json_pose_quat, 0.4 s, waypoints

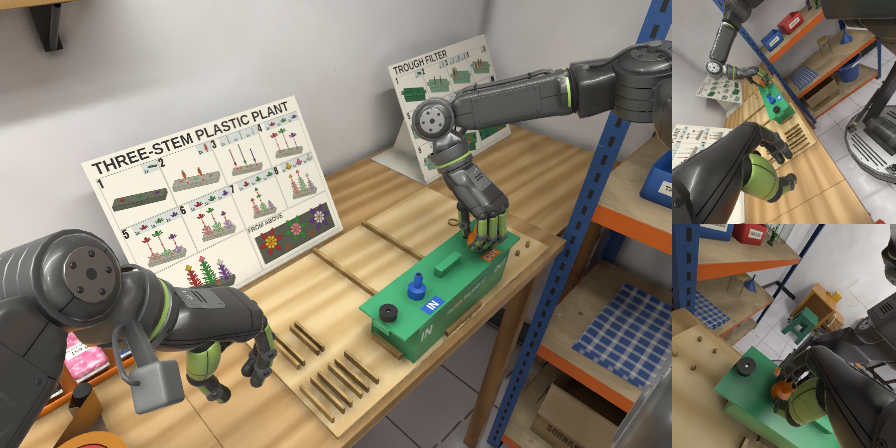R 414 -311 115, 0 -1 -100, -99 -10 0, 19, tips 15 30 124, 21 64 126, 4 64 125, -13 58 122, -27 60 109. L 388 184 201, -1 0 -100, -1 100 0, 20, tips 15 -30 124, 24 -64 126, 6 -65 126, -10 -40 66, -21 -39 60. Base. Camera 110 300 614, 59 -54 -60, -67 -74 0
{"right": {"position": [0.414, -0.311, 0.115], "rotation": [0.003, 0.742, -0.670, 0.001], "gripper": 0.019, "thumb": [0.015, 0.030, 0.124], "index": [0.021, 0.064, 0.126], "middle": [0.004, 0.064, 0.125], "ring": [-0.013, 0.058, 0.122], "little": [-0.027, 0.060, 0.109]}, "left": {"position": [0.388, 0.184, 0.201], "rotation": [0.003, 0.004, -1.000, 0.001], "gripper": 0.020, "thumb": [0.015, -0.030, 0.124], "index": [0.024, -0.064, 0.126], "middle": [0.006, -0.065, 0.126], "ring": [-0.010, -0.040, 0.066], "little": [-0.021, -0.039, 0.060]}, "base": [0.000, 0.000, 0.000]}

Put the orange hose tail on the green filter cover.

{"right": {"position": [0.411, -0.312, 0.115], "rotation": [0.001, 0.357, -0.934, 0.003], "gripper": 0.005, "thumb": [0.016, 0.046, 0.119], "index": [0.020, 0.054, 0.123], "middle": [0.004, 0.059, 0.123], "ring": [-0.013, 0.059, 0.122]}, "left": {"position": [0.389, 0.184, 0.201], "thumb": [0.015, -0.029, 0.124], "index": [0.024, -0.063, 0.126]}}
